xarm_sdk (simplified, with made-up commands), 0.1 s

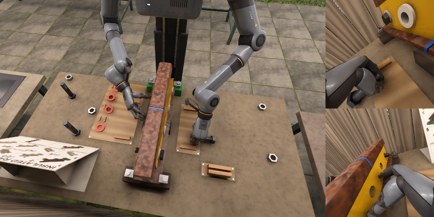R 440 -48 112, -2 87 -50, 99 -3 -10, 94, tips 17 -10 123, 28 98 126, 6 104 125, -13 40 66. L 523 192 14, 1 -8 -100, -100 0 -1, 0, tips 17 -39 121, 24 -56 123, 6 -52 121, -14 -43 57. Base. Camera 840 87 795, -51 -8 -86, -15 99 0
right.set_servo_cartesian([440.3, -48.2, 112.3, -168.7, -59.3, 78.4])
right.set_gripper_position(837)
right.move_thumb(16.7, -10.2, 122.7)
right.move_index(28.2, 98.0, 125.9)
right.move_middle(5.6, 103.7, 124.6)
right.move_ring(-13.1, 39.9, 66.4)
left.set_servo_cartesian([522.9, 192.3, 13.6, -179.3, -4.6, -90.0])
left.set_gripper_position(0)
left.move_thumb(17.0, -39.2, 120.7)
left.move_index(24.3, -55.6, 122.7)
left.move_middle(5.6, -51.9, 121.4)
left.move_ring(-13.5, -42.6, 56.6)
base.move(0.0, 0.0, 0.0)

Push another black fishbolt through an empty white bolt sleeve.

right.set_servo_cartesian([437.8, -39.2, 112.2, -168.1, -59.2, 79.7])
right.set_gripper_position(706)
right.move_thumb(16.4, -10.1, 123.0)
right.move_index(27.3, 89.8, 127.5)
right.move_middle(5.6, 103.9, 124.6)
right.move_ring(-13.1, 39.9, 66.5)
left.set_servo_cartesian([521.7, 194.5, 11.0, -179.4, -4.7, -90.0])
left.set_gripper_position(81)
left.move_thumb(17.0, -31.2, 121.7)
left.move_index(25.3, -63.6, 123.7)
left.move_middle(5.6, -59.9, 122.5)
left.move_ring(-13.5, -41.6, 58.6)
